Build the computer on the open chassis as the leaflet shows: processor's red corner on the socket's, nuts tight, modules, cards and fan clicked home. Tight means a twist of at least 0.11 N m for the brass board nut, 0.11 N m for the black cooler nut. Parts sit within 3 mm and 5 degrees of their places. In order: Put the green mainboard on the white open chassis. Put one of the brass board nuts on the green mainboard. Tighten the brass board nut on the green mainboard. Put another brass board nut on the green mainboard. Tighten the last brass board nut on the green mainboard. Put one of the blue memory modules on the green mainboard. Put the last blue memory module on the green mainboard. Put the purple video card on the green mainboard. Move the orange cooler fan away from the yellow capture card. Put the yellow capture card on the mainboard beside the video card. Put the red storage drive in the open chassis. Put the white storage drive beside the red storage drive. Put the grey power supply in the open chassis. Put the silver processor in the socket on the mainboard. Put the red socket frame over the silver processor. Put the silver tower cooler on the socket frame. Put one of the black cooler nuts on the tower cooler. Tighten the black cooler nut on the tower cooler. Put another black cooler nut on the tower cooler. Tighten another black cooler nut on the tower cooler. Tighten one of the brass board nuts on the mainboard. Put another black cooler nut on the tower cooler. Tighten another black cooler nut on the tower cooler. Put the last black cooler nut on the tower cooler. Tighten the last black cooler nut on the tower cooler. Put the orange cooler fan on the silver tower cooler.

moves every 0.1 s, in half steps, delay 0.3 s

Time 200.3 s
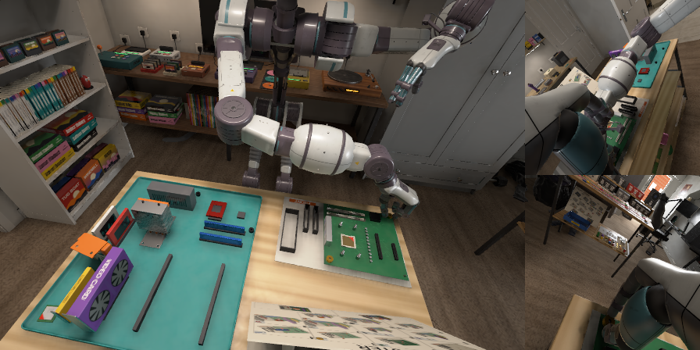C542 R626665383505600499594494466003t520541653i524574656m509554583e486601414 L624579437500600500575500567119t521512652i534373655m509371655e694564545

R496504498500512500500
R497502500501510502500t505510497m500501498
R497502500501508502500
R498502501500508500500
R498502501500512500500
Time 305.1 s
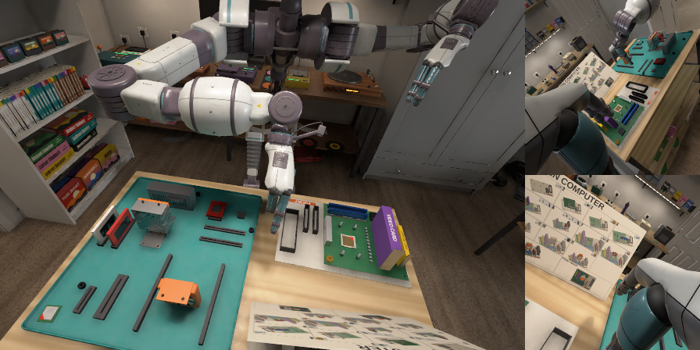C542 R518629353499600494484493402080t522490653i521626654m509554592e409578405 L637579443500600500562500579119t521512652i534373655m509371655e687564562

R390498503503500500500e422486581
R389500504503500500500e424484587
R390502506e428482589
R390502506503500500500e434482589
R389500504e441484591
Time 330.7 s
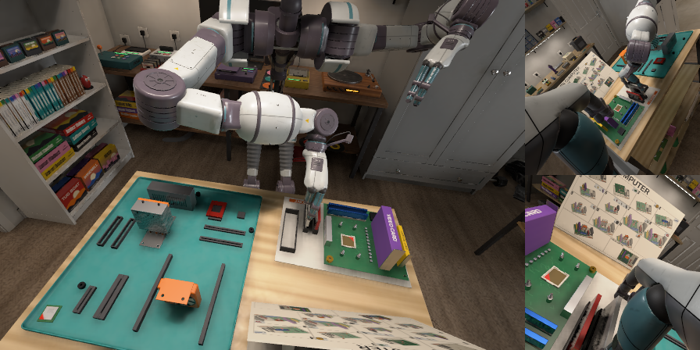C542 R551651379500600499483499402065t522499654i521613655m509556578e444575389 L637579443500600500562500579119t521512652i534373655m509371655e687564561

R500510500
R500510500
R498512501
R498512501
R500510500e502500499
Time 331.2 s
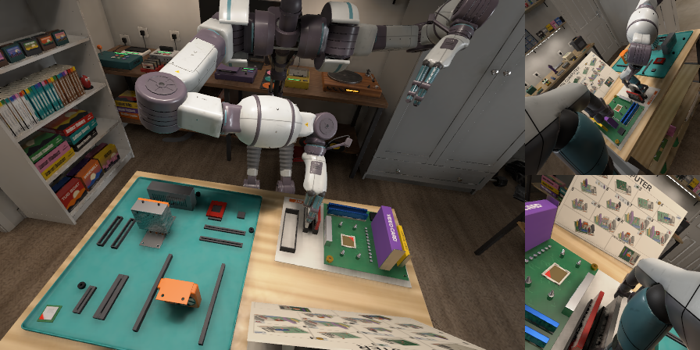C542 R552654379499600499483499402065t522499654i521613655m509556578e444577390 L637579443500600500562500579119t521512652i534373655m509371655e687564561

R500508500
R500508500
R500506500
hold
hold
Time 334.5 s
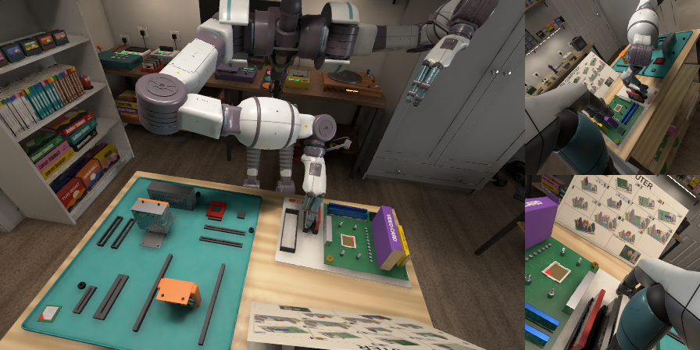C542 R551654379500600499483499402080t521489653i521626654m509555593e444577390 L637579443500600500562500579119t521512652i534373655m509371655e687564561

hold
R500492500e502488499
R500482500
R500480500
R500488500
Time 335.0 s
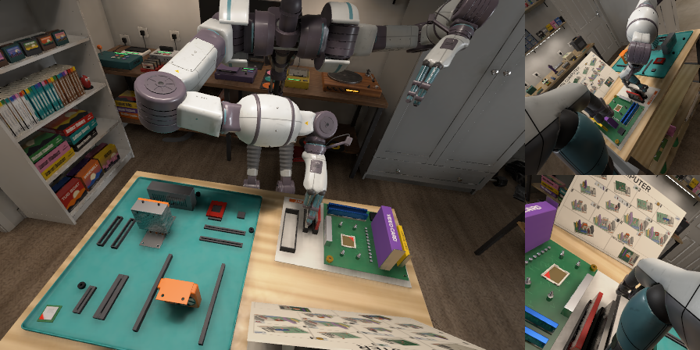C542 R551652379500600499483499402080t521489653i521626654m509555593e444577389 L637579443500600500562500579119t521512652i534373655m509371655e687564561

R500492500
hold
hold
hold
B497500495
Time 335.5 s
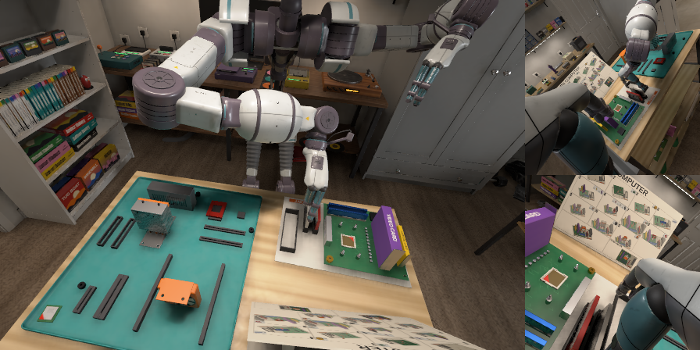C542 R551649379500600499483499402080t521489653i521626654m509555593e444574389 L637579443500600500562500579119t521512652i534373655m509371655e687564561

B491502481
B483503463
B477504450
B475504449
B480504459
B489502477
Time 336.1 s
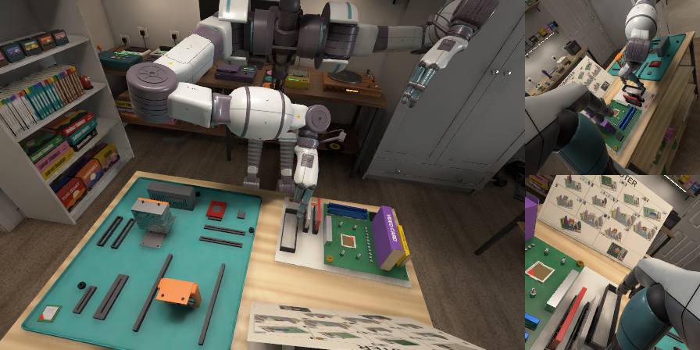C542 R541649382499600499475499403080t521489653i521626654m509555593e437574398 L632580439500600500567500574119t521512652i534373655m509371655e690564556

hold
hold
hold
hold
hold
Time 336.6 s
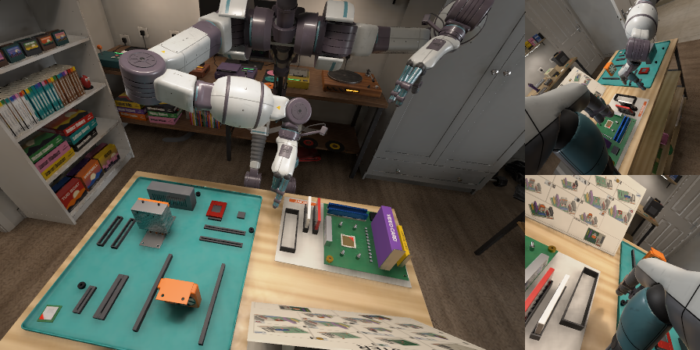C542 R529648389500600499466499406080t521489653i521626654m509555593e424574418 L624579437500600500574500567119t521512652i534373655m509371655e694564545

hold
R502500499
hold
hold
hold
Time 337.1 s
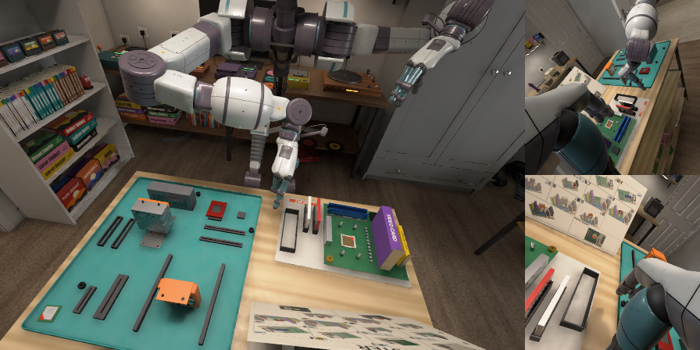C542 R529648389499600499466499406080t521489653i521626654m509555593e424574417 L624579437500600500574500567119t521512652i534373655m509371655e694564545

Ri501501500m500500502
Rt500499500i504502500m499502516
Rt500498500i508503500m498516541
Rt500497500i508503500m499553557
Ri508502500m501565544
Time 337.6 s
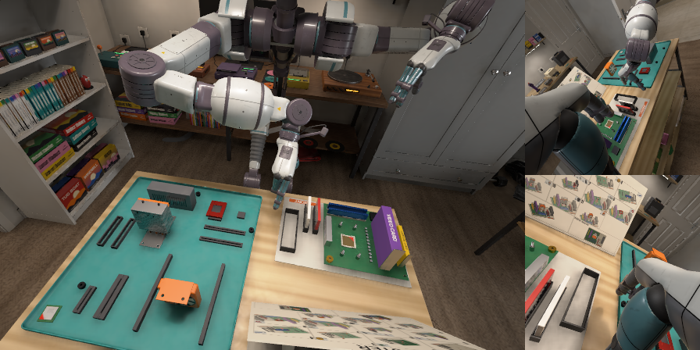C542 R529648389499600499466499406081t521489653i522627654m509554594e425574417 L624579436500600500574500567119t521512652i534373655m509371655e694564545

Rm502559521
Rm502532503
Rm501514500
hold
Rt500504501m500501499
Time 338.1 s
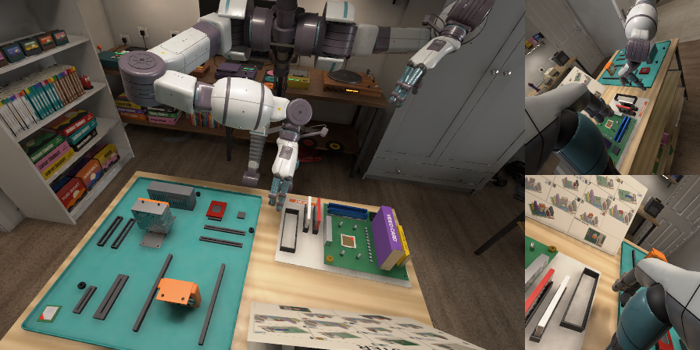C542 R529648389499600499466499406119t521486652i533629654m508622655e425574417 L624579436500600500574500567119t521512652i534373655m509371655e694564545

R494492499t500508502i500496501m500496500
R487478500t500511501i500493501m500492500
R464470501500498500500t500511500i500490500m500490500
R434472503500496500500t500511500i501490500m500489500e432472534
R409478503500494500500t500510500i501490500m500489500e409470550
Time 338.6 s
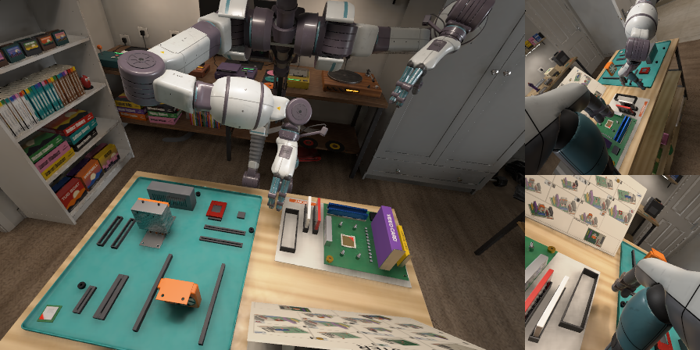C542 R528647388499600499466499406115t521492653i533627654m509628654e424574417 L624579436500600500574500567119t521512652i534373655m509371655e694564545

R396484503502494499500t500510500i500490500m500489500e395474564
R392492505502492499500t500511500i500489500m500489500e392482577
R390496503500492500500t500510500i500489500m500489500e396482584
R388498503500494500500t500503500i500490500m500495500e404484591
R389500504503494500500t500502500i500495500m500495500e405488598
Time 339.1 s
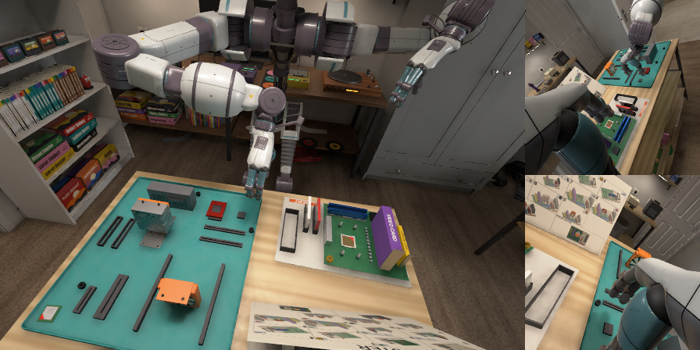C542 R507641389500600499470499405082t522508653i534611655m509611654e405567428 L624579436500600500574500567119t521512652i534373655m509371655e694564545

R389500504502494499500t500498500i500501500m500499500e413492604
R389500504500494500500t500505500i500499500m500496500e420490606
R388500503500494500500t499500500m500499500e428490610
R389500501500492500500t500501500i500499500e435488612
R389502501500492500500t500508499i500495499m500495499
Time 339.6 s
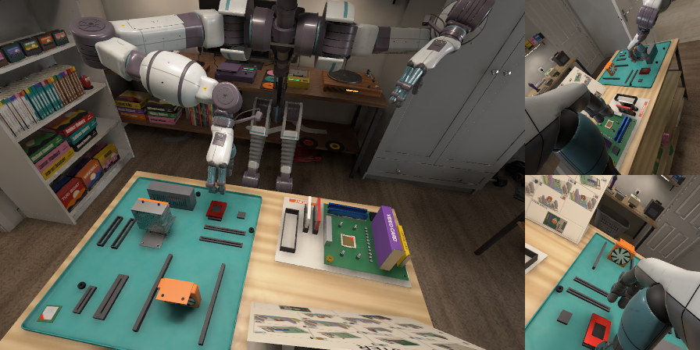C542 R477641390500600500477500403067t522514653i534601655m509602655e379563453 L624579436500600500574501567119t521512652i534373655m509371655e694564545

R390504503502494499500t500501500i500499500m500499500
R399506504502496499500t500505500i500497500m500497500
R412510503500496500500t500497500i500502500m500502500e473498583
R436514501500496500500i500501500m500501500e484496555
R462514501t500497500
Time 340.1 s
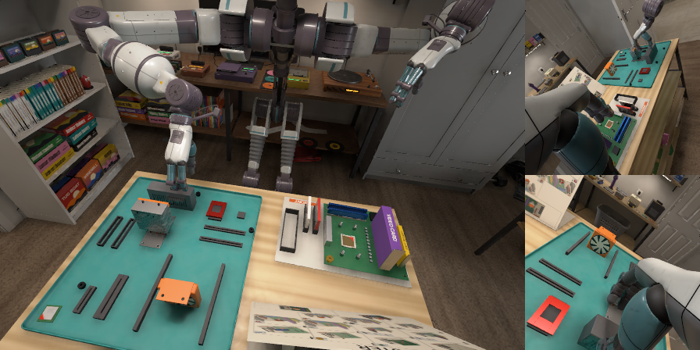C542 R447641391500600501483501401058t521520653i534598654m509598654e362562483 L624579436500600500574501567119t521512652i534373655m509371655e694564545

R482514500
R493504498498500501500
hold
hold
R500514500
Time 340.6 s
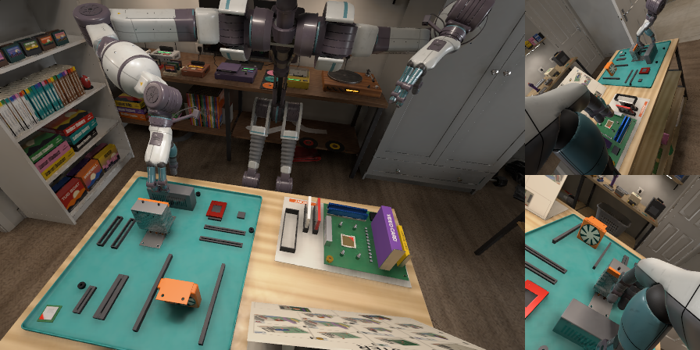C542 R435645391500600501486501401062t521517653i534599655m509599654e358562497 L624579436500600500574500567119t521512652i534373655m509371655e694564545

R500528500
R502538499
R502540499
R500534500
R498524501
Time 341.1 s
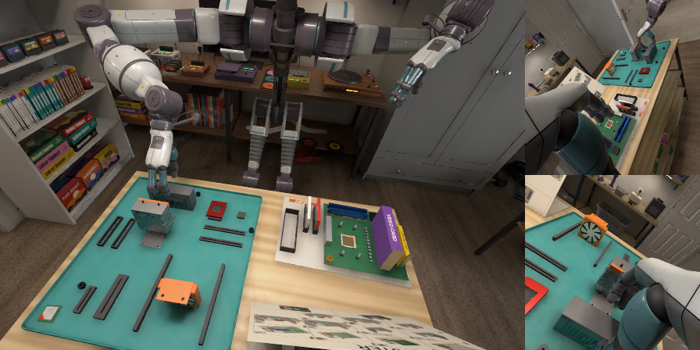C542 R435649391500600500486500401062t521517653i534599655m509599654e358563496 L624579436500600500574500567119t521512652i534373655m509371655e694564545

hold
hold
R500500500
hold
Rt500502500i500498500m500499500
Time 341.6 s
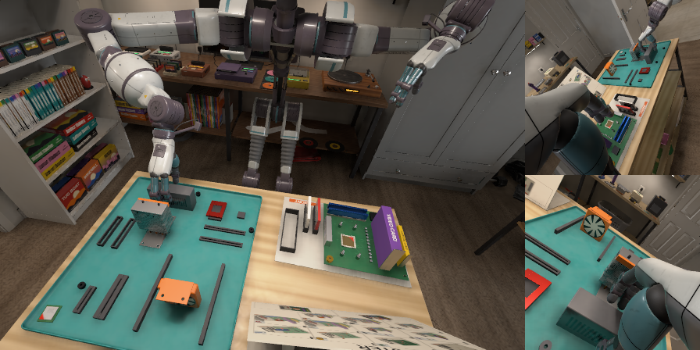C542 R435655391500600500486500401062t521517653i534599655m509599654e358566495 L624579436500600500574500567119t521512652i534373655m509371655e694564545

Rt500506500i500495500m500495500
R500502500
Rt500505500i500495500m500495500
Rt500504500i500495500m500495500
Rt500504500i500495500m500495500
Rt500504500i500495500m500495500
Rt500504500i500495500m500495500
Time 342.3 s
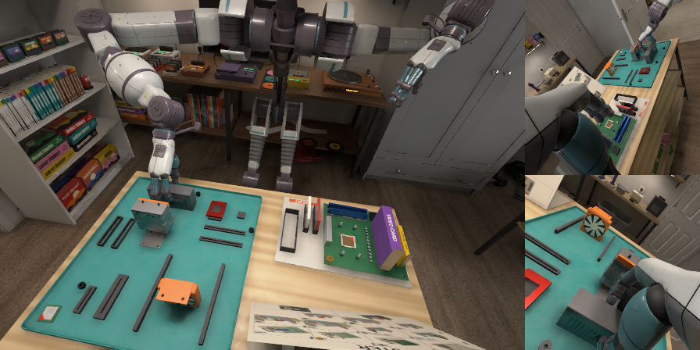C542 R435655391500600500486500401051t521523653i534593655m509594654e358566495 L624579436500600500574500567119t521512652i534373655m509371655e694564545

Rt500504500i500495500m500495500
Rt500504500i500495500m500495500
Rt500505500i500501500m500501500
Rt501512497i499494498m500495498
Rt502525493i498488497m500489496
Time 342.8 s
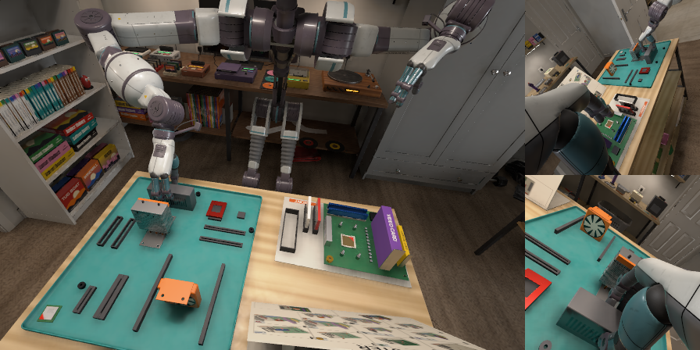C542 R435655391500600500486500401039t522528653i534587655m509587654e358566495 L624579436500600500574500567119t521512652i534373655m509371655e694564545

Rt503535488i498481495m499482494
R500496500m499483494
R500486500t503534489i498481495m499482494
R500472500
R500464500e500480503
R500464500e500482503
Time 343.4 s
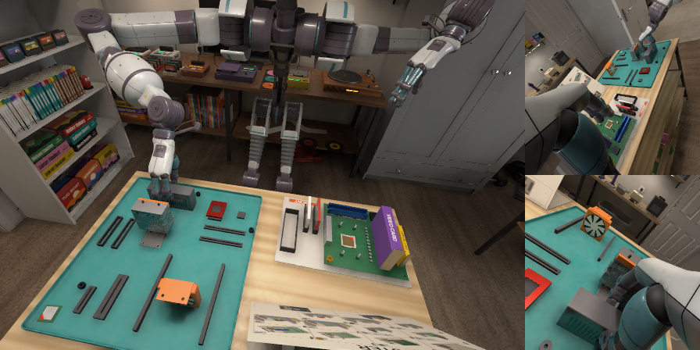C542 R435655391500600500486500401034t522531653i534585654m509586654e358566495 L624579436500600500574500567119t521512652i534373655m509371655e694564545

R502476499
hold
hold
hold
R509478498500496500500
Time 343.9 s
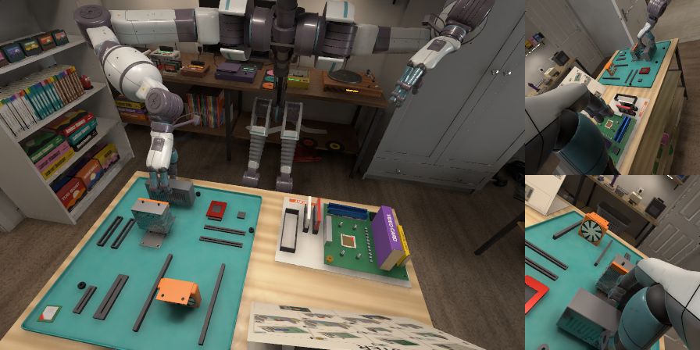C542 R435649391500600500486500401034t522530653i534585654m509585654e358563496 L624579436500600500574500567119t521512652i534373655m509371655e694564545

R523462496500490500500
R548458489500480500500
R571466485502470499500
R584474479502464499500e518484443
R587482479500462500500e523484437
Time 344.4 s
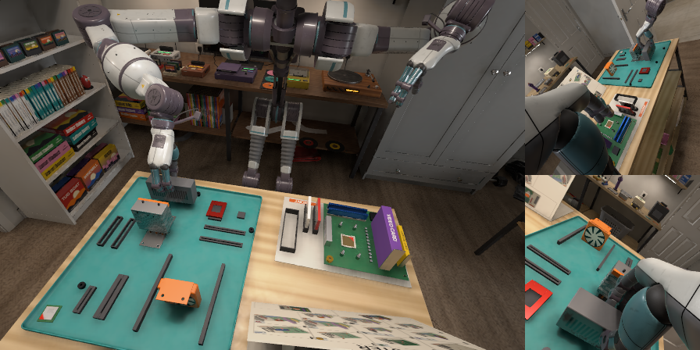C542 R438645390500600500491500400034t522530653i534585655m509585654e358562495 L624579436500600500574500567119t521512652i534373655m509371655e694564545

R587490479499462498500e524490438
R587492479499462498500e529490434
R585494481499462498500e531494435
R585496481500462497500e534494435
R587496479500462497500e537490432
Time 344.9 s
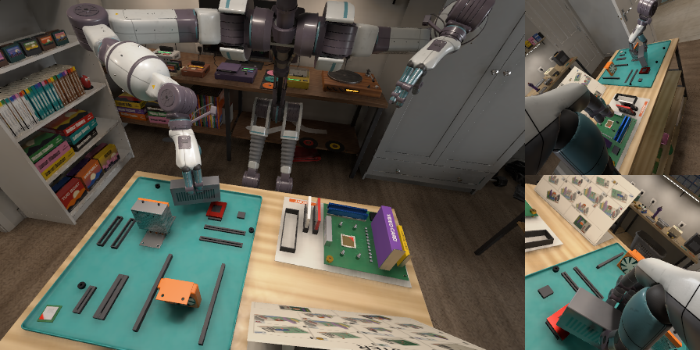C542 R460641385500600501525501403034t522530653i534585655m509585654e363559480 L624579436500600500574500567119t521512652i534373655m509371655e694564544

R587494479499462498500e543490430
R587496479500462500500e546492430
R587494479500462497500e547486432
R587496482500464497500e554488431
R585496481499464498500e554490434
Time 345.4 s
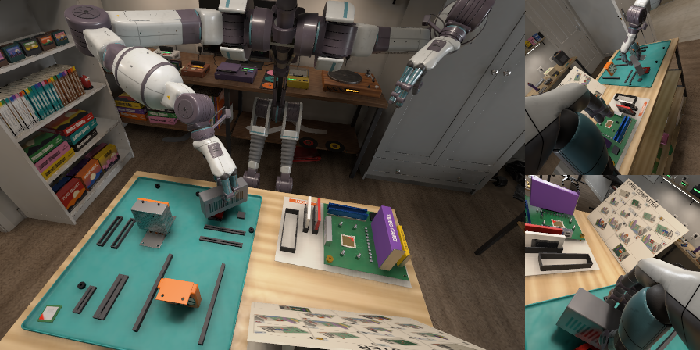C542 R484641379500600501557501418034t522530653i534585655m509585654e373557461 L624579436500600500574500567119t521512652i534373655m509371655e694564545

R587490477499462498500e560492434
R585498481502462499500e561502436
R587492479500462497500e562506440
R585496481499462498500e566516442
R587494479499464498500e570522444
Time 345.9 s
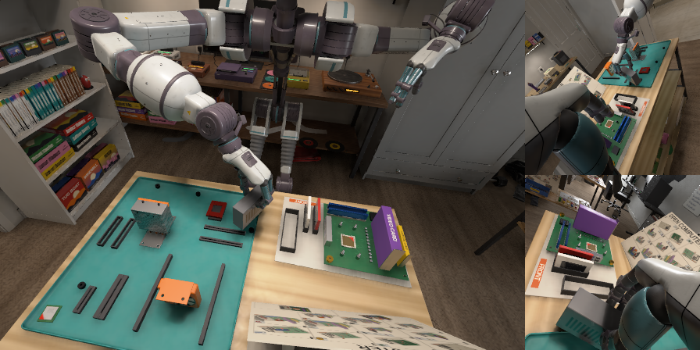C542 R507641374500600502582501443034t522530653i534585654m509585654e388555442 L624579436500600500574500567119t521512652i534373655m509371655e694564544

R585496481499464498500e571530448
R572504484499468498500e563534457
R555510488499476498500e551530468
R529518494500488500500e531524482
R509518498500496500500e512516493
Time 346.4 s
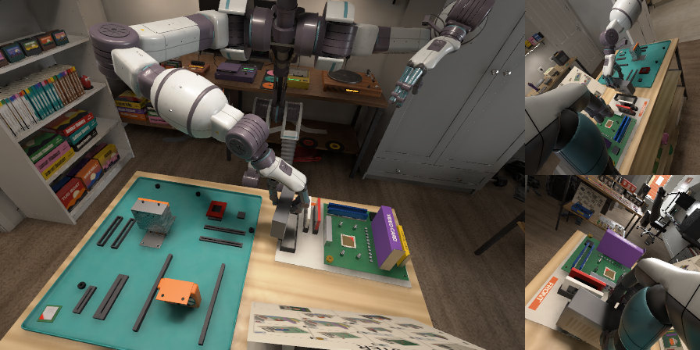C542 R531641368501600501597500475034t522530653i534585655m509585654e407560427 L624579436500600500574500567119t521512652i534373655m509371655e694564545

R498510501e502506499
Re498502501
hold
hold
hold
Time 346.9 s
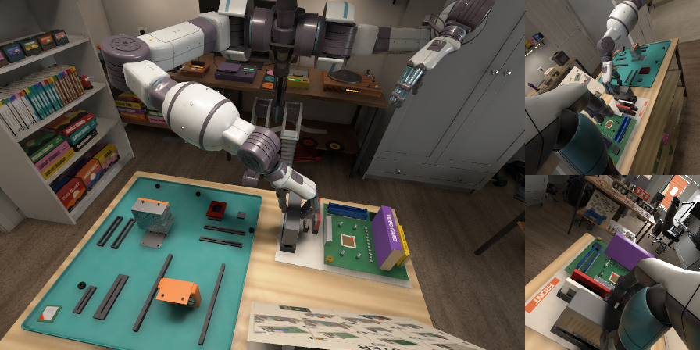C542 R536646367501600502599500484034t522530653i534585654m509585654e414566422 L624579436500600500574500567119t521512652i534373655m509371655e694564545

R500498500
R501502502
R501506502498502501500
R503506500
R503506500
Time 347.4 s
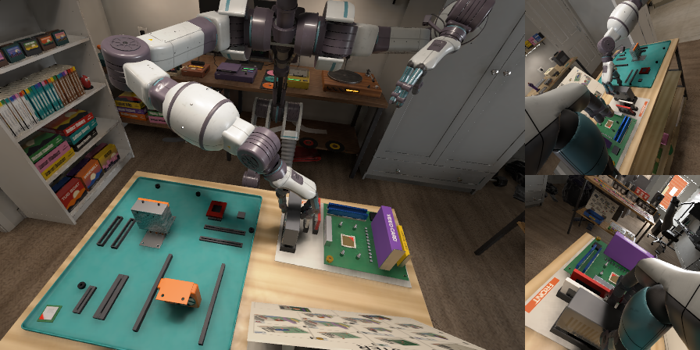C542 R536646367501600502599500483034t522530653i534585655m509585654e414566422 L624579436500600500574500567119t521512652i534373655m509371655e694564545

R501508502
R498506501
R500506503
R500506500
R500506500e502500499
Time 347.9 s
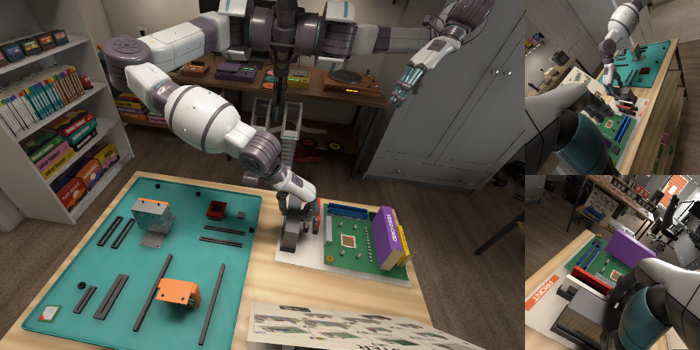C542 R537649367500600501598500482034t521530653i534585654m509585654e415567422 L624579436500600500574500567119t521512652i534373655m509371655e694564545

R500504503e502498499
R500504503e502500499
R500504500e502504499
R500504500e502504499
R501502502e502502499
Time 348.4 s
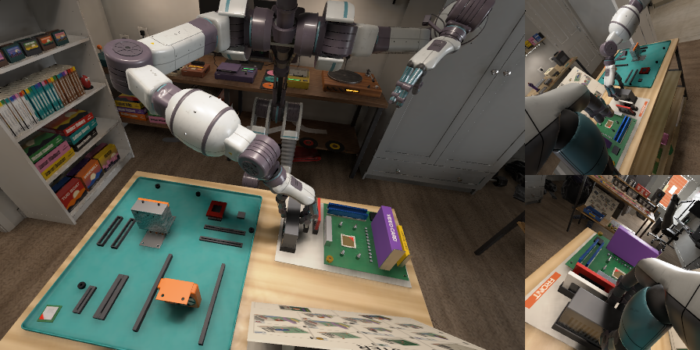C542 R537652367500600501598500482034t521530653i534585654m509585654e415568422 L624579436500600500574500567119t521512652i534373655m509371655e694564545

R501500502e500500500
hold
hold
hold
R500500500t502520495i499490498m499490497
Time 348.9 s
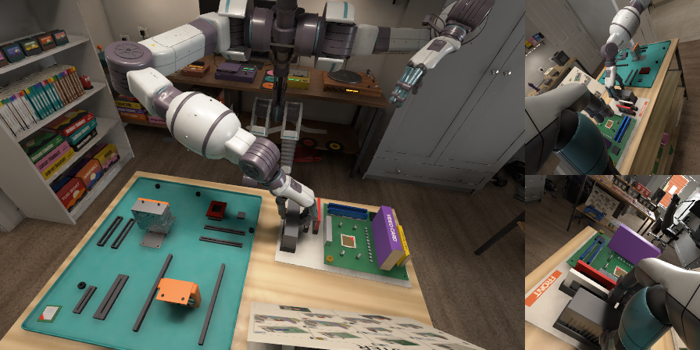C542 R537654367500600501598500482034t521530653i534585655m509585654e415569421 L624579436500600500574500567119t521512652i534373655m509371655e694564545

Rt500502500i500499500m500499500
Rt500499500i500501500m500501500
hold
Rt500500499i500501500m500501500
Rt500500499i500501500
Rt500496500i500504500m500504500
Rt500493500i500509499m500508499
Ri500506499
Rt500497500i500503500m500503500
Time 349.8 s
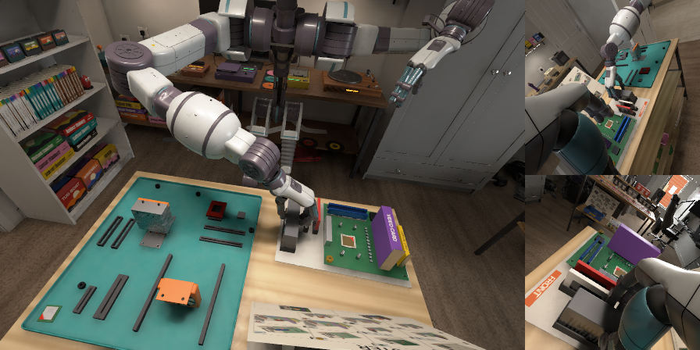C542 R537654367500600501598500482039t521527653i534587655m509587655e415570421 L624579436500600500574500567119t521512652i534373655m509371655e694564545

hold
Rt500501500
hold
hold
hold
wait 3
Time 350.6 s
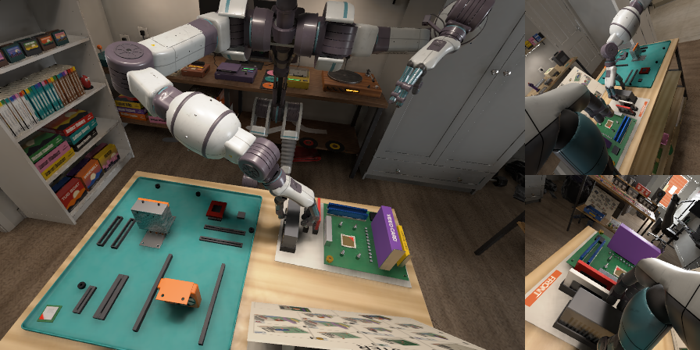C542 R537654367500600501598500482051t521522653i534594655m509594655e415570421 L624579436500600500574500567119t521512652i534373655m509371655e694564545

R500494500
R500480500
R500472500
R498474501
R498482501e498484501
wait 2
R500502500
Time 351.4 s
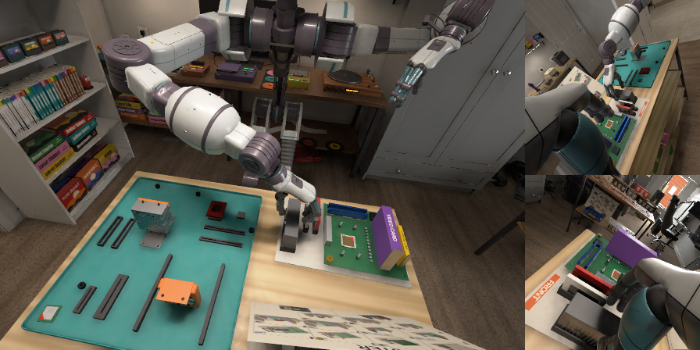C542 R537650367500600501598500483051t521522653i534593655m509594655e415567422 L624579436500600500574500567119t521512652i534373655m509371655e694564545

hold
hold
hold
Rt500497501i499504501m499496498
Rt500487502i496516502m498480487
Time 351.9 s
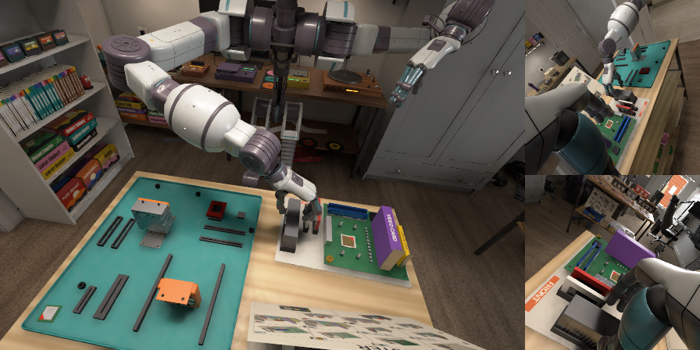C542 R537648367500600501598500482051t521522653i534593655m509594655e415566422 L624579436500600500574500567119t521512652i534373655m509371655e694564545

Rt500476502i492527501m498466466
Rt501471499i493529498m500469452
Rt501476497i493520496m501481458
Rt500486497i494509497m501493472
Ri496504498m501498489
Rm500499493
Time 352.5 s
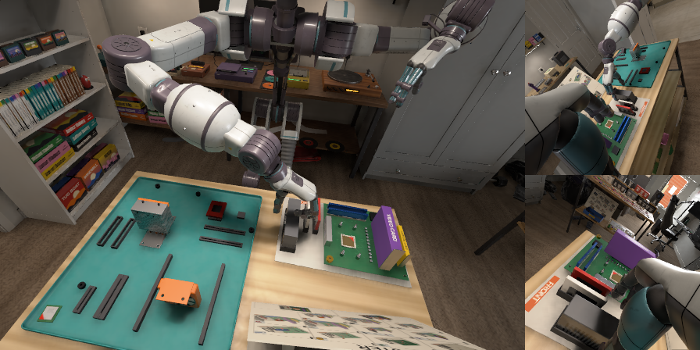C542 R537648367500600501598500482070t521500655i527620656m507561622e415566422 L624579436500600500574500567119t521512652i534373655m509371655e694564545

Rt500504501i500499500m500500497
R493488498t500508502i500497501
R484476493500504500500t500511502i500494501
R459470482500510500500t500511501i500493500
R437474474500516500500t500509500i500490500e458478525
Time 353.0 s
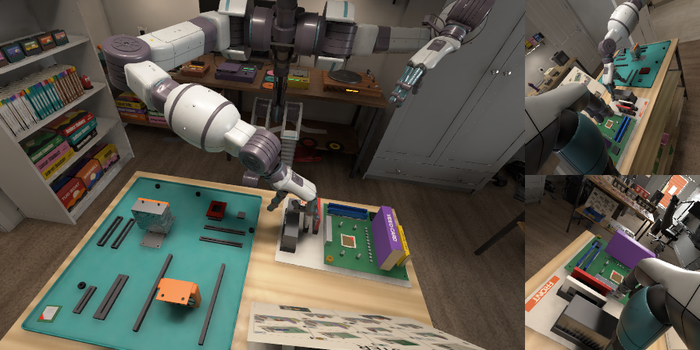C542 R537648367500600501598500482081t521488652i522625654m508554593e414566422 L624579436500600500574500567119t521512652i534373655m509371655e694564545

R415480467500522500500i500490500e449478532
R404486460500524500500t500503498i500490499e446484538
R400494458500526500500t500505499i500490497e447490539
R400498458500526500500t500509500i500490493e451492538
R400500458500526500500t500509499i501491488e456494537
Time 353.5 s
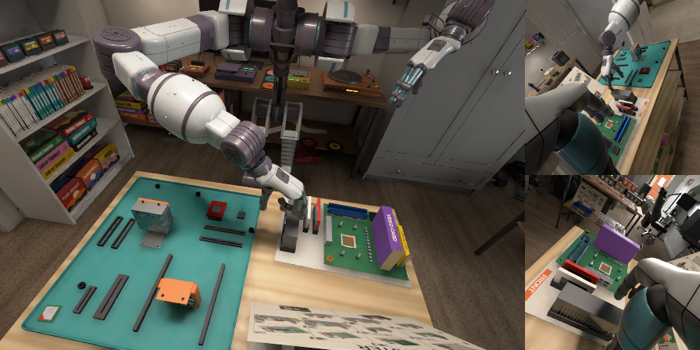C542 R524642361500600501596500471061t521502654i522613655m508554593e406561427 L624579436500600500574500567119t521512652i534373655m509371655e694564545

R400498458498524501500t500510492i502491484e458494537
R400500458498524501500t502512484i503491487e463496534
R400500458500526500500t502511482i501496493e468496530
R399500457500526500500t502505490i501497498e470496530
R399500457498526501500t501504494e473496527
